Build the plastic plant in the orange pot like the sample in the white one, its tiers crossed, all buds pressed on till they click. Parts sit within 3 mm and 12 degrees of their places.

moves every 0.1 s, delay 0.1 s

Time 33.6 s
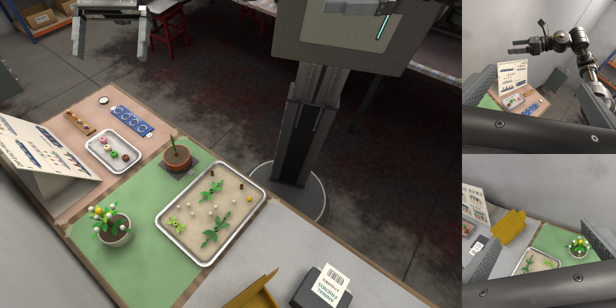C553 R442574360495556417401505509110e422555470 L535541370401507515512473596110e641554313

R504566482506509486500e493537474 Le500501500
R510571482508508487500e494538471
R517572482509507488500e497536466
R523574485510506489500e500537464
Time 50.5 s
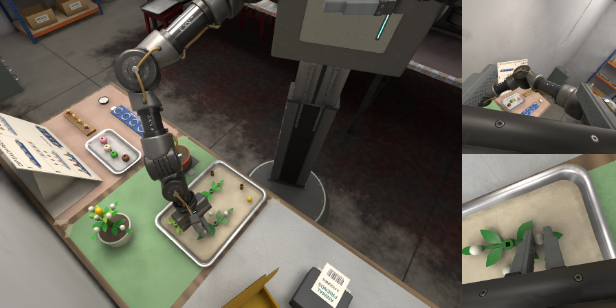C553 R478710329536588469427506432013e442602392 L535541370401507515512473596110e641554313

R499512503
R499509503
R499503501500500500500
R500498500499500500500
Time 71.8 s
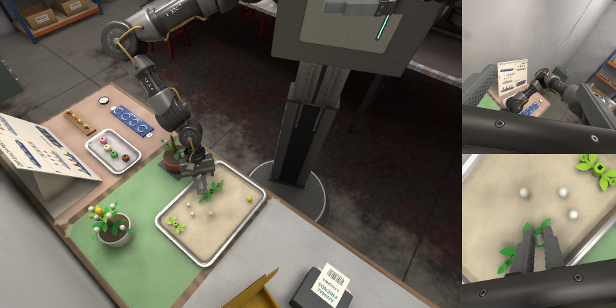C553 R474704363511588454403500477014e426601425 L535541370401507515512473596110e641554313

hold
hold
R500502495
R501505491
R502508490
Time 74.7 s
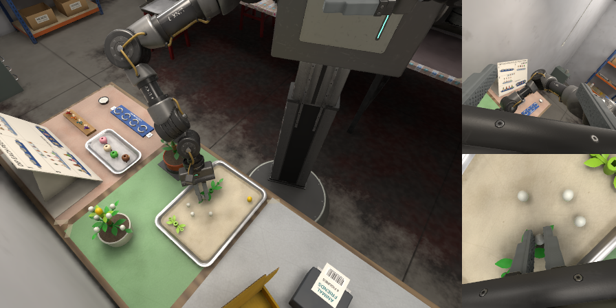C553 R475710360516590460403507477014e429604420 L535541370401507515512473596110e641554313

hold
hold
hold
R501494500
R502488498500501501507
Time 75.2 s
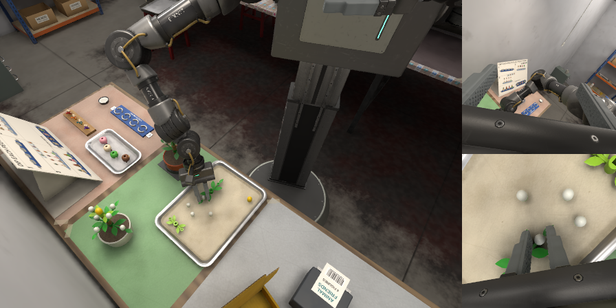C553 R475710360516590460403507477021e429604420 L535541370401507515512473596110e641554313

R506485487499505502500
R511487476499509503500e507500479
R515491471498510504500e512504472
R514496473499510504500
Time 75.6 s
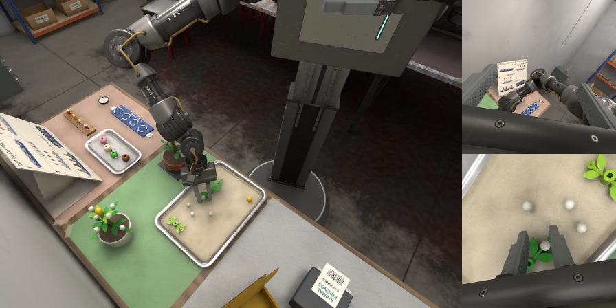C553 R477706356511590458402505483028e429603417 L535541370401507515512473596110e641554313

R510499481499507503500
R506500488499505502500
R502500495
R501500499
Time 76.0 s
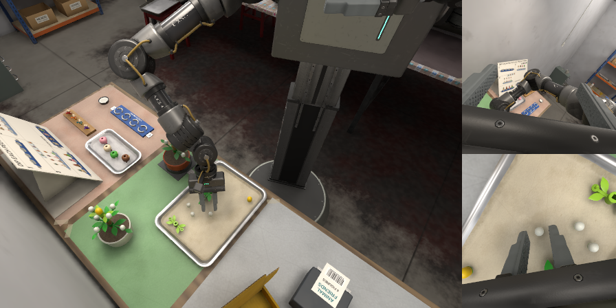C553 R481705347503590456400500494028e434605408 L535541370401507515512473596110e641554313

hold
hold
hold
R500504497
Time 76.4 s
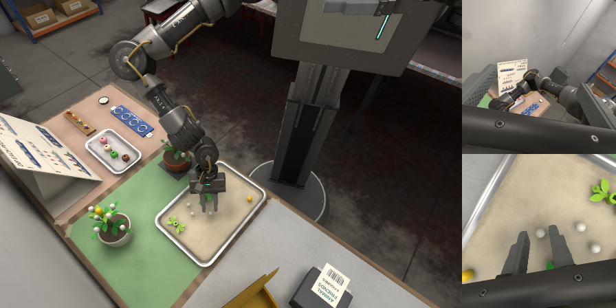C553 R481705347503590456400500494028e434606408 L535541370401507515512473596110e641554313

R500508495501500500500
R501513495
R501515496
R500514498
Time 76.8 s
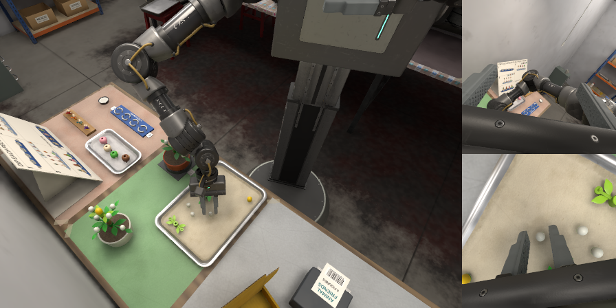C553 R481707345503590457400500494028e436607406 L535541370401507515512473596110e641554313

R500509500
R501505501
hold
hold
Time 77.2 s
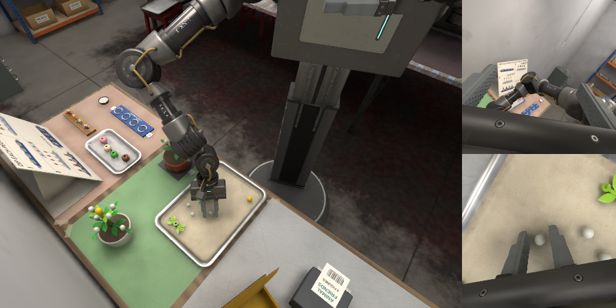C553 R481712345503590457400500494028e437610406 L535541370401507515512473596110e641554313

R500499500500500500472
hold
hold
R500500500
hold
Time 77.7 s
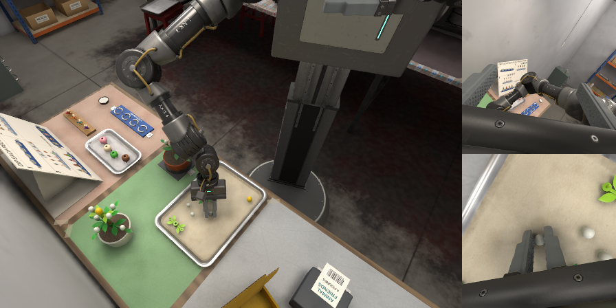C553 R481712345503590457400500494013e437610406 L535541370401507515512473596110e641554313

hold
R500500500
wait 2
R500492501
R501485505
R504482522
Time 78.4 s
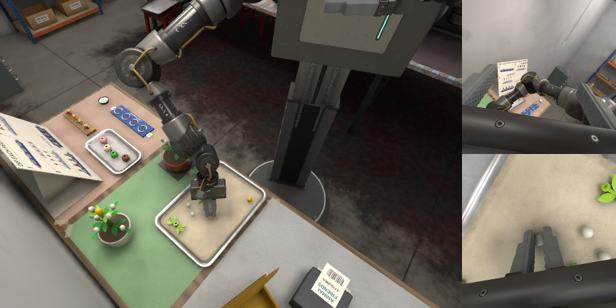C553 R481710345503590457400500494013e437609406 L535541370401507515512473596110e641554313

R507485542
R509489555
R509492558e487499534
R509496553e490500531
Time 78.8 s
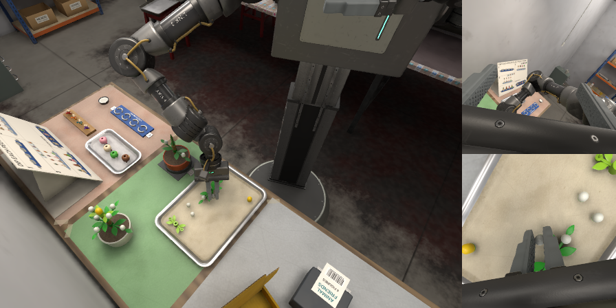C553 R484704361502590457400500494013e432607415 L535541370401507515513473596110e641554313

R507497543
R505498529
R503499518
R502499509
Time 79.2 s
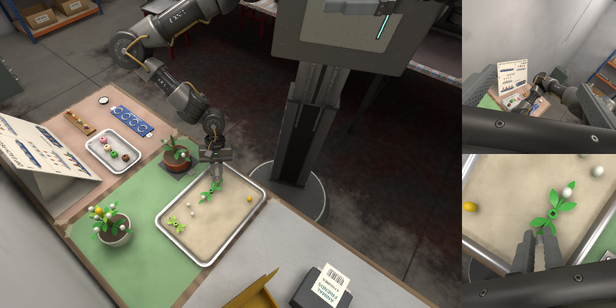C553 R487703376503590457400500494013e429607425 L535541370401507515512473596110e641554313

hold
hold
hold
R500503495
R501506490
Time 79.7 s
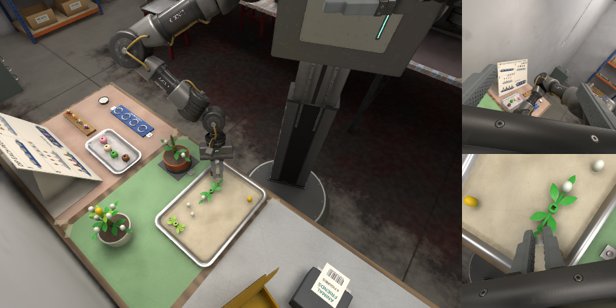C553 R487703378503590457400500494013e428607427 L535541370401507515512473596110e641554313

R501509489
R501511491
R500510496
R500508499499500501500
